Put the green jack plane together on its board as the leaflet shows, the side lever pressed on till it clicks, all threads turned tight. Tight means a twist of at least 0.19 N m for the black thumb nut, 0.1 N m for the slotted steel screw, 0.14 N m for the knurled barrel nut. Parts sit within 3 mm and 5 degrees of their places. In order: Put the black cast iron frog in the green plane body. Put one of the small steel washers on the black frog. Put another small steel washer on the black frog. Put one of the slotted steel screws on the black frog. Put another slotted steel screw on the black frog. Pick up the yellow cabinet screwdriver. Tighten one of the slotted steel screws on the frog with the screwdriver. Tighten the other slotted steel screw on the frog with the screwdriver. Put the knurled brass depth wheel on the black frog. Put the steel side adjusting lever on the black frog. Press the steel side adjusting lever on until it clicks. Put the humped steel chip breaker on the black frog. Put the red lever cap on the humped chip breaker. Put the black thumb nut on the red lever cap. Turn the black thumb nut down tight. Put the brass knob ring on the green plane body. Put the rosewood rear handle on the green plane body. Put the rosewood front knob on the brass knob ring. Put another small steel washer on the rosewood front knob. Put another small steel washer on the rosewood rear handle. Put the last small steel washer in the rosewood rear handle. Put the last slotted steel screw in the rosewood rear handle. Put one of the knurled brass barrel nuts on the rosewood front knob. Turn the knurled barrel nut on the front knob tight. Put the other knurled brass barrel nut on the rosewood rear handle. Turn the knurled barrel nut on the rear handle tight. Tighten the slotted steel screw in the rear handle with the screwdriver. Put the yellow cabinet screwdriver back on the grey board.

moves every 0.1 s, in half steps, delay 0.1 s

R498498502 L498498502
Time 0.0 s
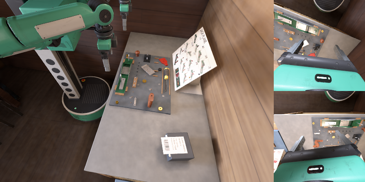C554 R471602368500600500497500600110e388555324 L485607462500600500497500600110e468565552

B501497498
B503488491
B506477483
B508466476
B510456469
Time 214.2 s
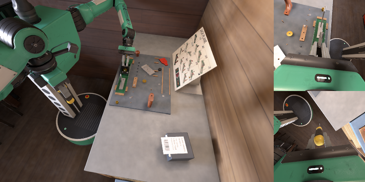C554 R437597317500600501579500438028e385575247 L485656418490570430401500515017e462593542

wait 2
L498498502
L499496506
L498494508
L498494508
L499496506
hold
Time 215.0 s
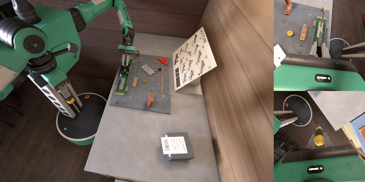C554 R437597317500600501579500438028e385575247 L485656419490570430401500514017e461594543

L500498500502500502500
L498498500
L498498500500500500500
L498498502498500500492
hold
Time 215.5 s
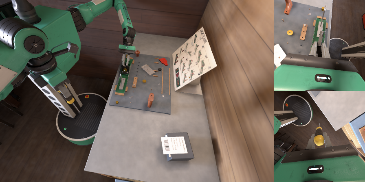C554 R437597317500600501579500438028e385575247 L485656420489571430401499515017e460594543

hold
hold
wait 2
L497500497
L497502495
L497504495
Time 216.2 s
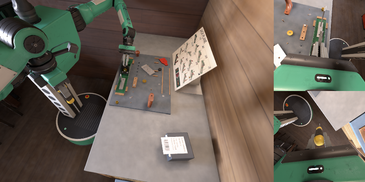C554 R437597317500600501579500438028e385575247 L485656419489570430401499515009e460594543

L497506493500500498500
L495508493
L496510489
L495514487
L496516483
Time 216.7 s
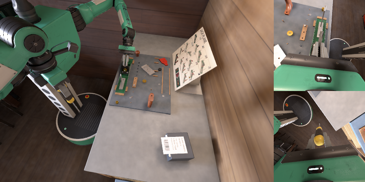C554 R437597318501600501579500438028e386575247 L485656419490570429401500514009e462594542

L496518483
L498500498
hold
hold
hold
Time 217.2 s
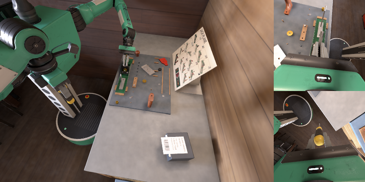C554 R437597317500600501578500438028e385576247 L485656419489570430401499515009e462594542

hold
hold
L497492505500502500540
L500484516500504498540
L514480521505516487540
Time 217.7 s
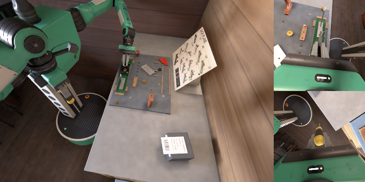C554 R437597317500600501579500438028e385575247 L485655419489571430401500516023e461594542

L526484522509534475534
L540494515512550464500
L549504509516562456500
L554506506517566450500e551472454
L556504506517568450500
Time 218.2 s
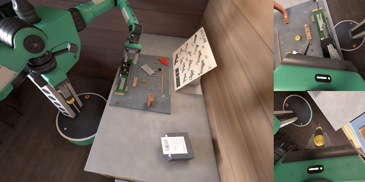C554 R437597317500600501579500438028e385575247 L495654424485582444420524556068e465592539

L556504508517570452500
L558506509518572457500
L558506507518576463500e546480447
L554506506519576469500e545478444
L556506506521580472500e543482444
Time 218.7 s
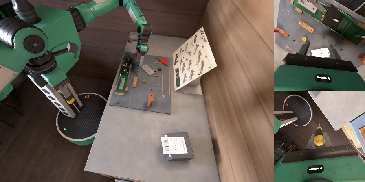C554 R437597317500600501579500438028e385575247 L513656426489595470495530595068e479585525

L556506506522580474500e541484442
L554508506522580476500
L552514505521576478500
L538530504520566484500
L524544503517556487500e525506458
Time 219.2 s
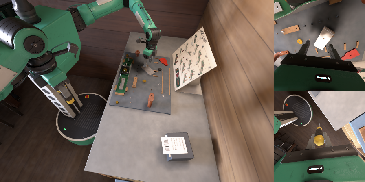C554 R437597317500600501579500438028e385575247 L527661428496600495565507576068e489583511

L510542502510538492500e516504473
L502530502505520495500e509506486
L500514502502510498500e506506491
Le503502495
hold
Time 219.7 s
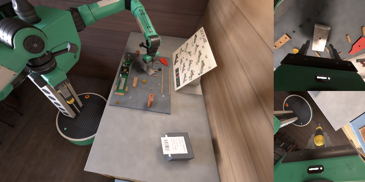C554 R437597317500600501579500438028e385575247 L529668428499600501579500561068e491584507

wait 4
L498498502
L497498503
hold
hold
hold
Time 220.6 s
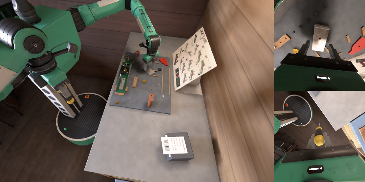C554 R437597317500600501579500438028e385575247 L529668428499600501579501562068e491584508

L498506500
L500512500
L500520500
L498526500
L498524500
L500514500
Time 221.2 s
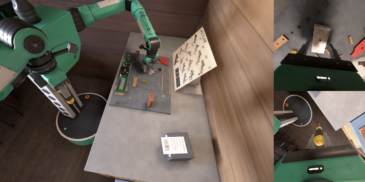C554 R437597317500600501579500438028e385575247 L529672428499600501579501562068e492586507

L498506502
hold
hold
hold
L500498500500500498460
L500498500500500498460
